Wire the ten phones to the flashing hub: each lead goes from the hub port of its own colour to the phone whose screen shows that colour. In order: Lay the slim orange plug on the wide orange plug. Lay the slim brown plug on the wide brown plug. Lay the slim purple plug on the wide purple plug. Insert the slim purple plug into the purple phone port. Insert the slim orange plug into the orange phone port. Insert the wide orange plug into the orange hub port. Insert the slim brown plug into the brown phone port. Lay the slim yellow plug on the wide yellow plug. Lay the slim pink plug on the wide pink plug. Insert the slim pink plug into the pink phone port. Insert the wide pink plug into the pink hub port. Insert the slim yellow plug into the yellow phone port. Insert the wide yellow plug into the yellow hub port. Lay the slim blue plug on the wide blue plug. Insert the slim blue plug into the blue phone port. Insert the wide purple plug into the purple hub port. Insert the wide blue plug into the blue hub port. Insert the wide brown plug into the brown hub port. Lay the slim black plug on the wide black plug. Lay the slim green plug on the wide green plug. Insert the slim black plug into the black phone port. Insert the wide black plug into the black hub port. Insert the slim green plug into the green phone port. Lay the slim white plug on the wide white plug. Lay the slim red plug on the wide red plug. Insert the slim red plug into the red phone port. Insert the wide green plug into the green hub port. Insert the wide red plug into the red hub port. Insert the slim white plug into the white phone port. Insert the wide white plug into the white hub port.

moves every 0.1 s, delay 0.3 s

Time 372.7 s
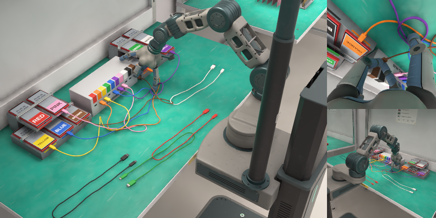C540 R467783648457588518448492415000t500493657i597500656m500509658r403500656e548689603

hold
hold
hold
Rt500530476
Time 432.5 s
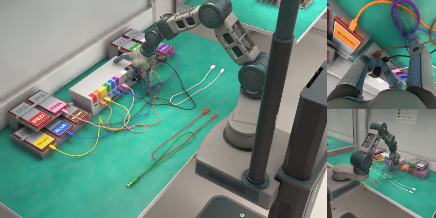C540 R461783643459589520446494416000t500493656i597500656m500509657r402500656e540684602

Rt500526481i503500499m500461465r498500499
R498500501t500513491i513500493m500476483r488500494
R499500501t500497499i520500487m500498497r483500490
Rt500492502i518500488m500507501r481500487
R500499501t500491502i514500490m500509501r485500489
Rt500491503i510500492m500508502r490500492
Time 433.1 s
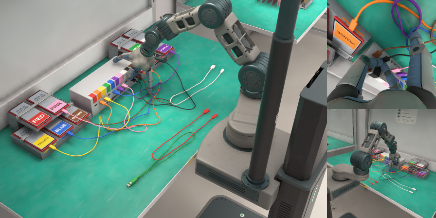C540 R461783643459589520446494416000t500492655i604500653m500508657r396500653e540684602

Rt500492503m500503501r494500495
hold
Rt500494503
hold
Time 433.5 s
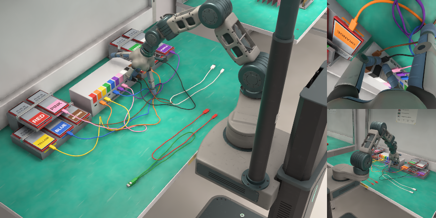C540 R461783643459589520446494416011t500485656i622500640m500516657r378500640e540684602

R501500501
R507499497502502497500
R514498492504503495500
R515500488503502496500
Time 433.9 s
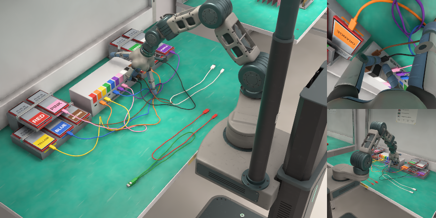C540 R461783643459589520446494416013t500484657i624500638m500516658r377500638e540684601

R513502491
R507506496t500502500
R502509498t500504499
R500510499t500504498
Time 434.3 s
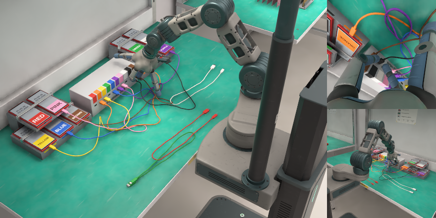C540 R466782640463590525444500417017t500480659i624500638m500516658r377500638e542681598

R499507500
R500504500
hold
hold
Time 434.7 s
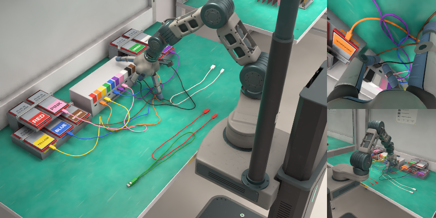C540 R467786639463590525444500417013t500484658i624500638m500516658r377500638e542682598

R500500500t500504500m500495500
hold
Rt500504501m500494500
Rt500504500m500494499
Rt500505500m500494500
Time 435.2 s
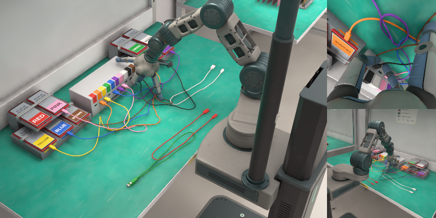C540 R467786639463590525444500417011t500485657i624500638m500515658r377500638e541682598

Rt500502499m500498499
Rt500511494i498500502m500484491r503500502
Rt500520488i495500504m500471480r506500505
Rt500525484i493500506m500464473r507500505
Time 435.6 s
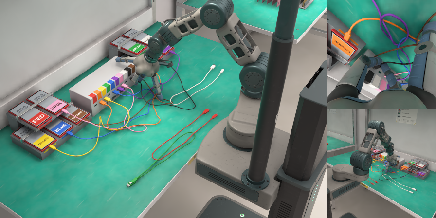C540 R467786639463590525444500417002t500489658i624500638m500510658r377500638e541682598

Ri493500506r507500505
Ri493500505r507500505
Ri493500505r506500504
Ri493500505r506500504
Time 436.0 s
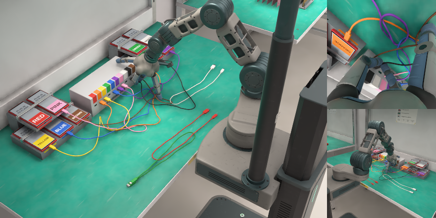C540 R467786639463590525444500417000t500492657i620500642m500508658r381500642e541682598

Ri493500505r506500504
Ri493500505r505500503
R498500501i493500505r505500503
R497500503i493500505r505500503
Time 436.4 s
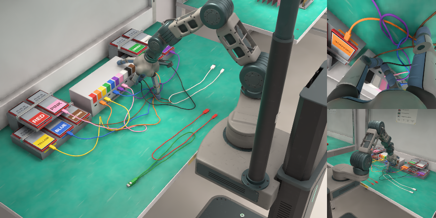C540 R467786639464590525444500417000t500492657i614500646m500508658r389500647e541682598

R495500504
R493499505i498500501
R491499506i500500499r505500503
R490500507
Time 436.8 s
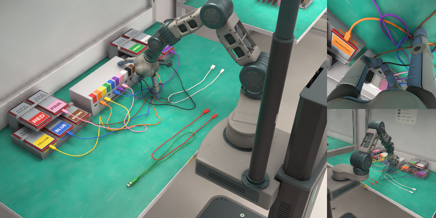C540 R467786639464590524444500417000t500492657i610500650m500508658r393500650e541682598

R488500508i496500503r505500503
R487500509i493500504
R489500508
R489499508i496500502r506500503
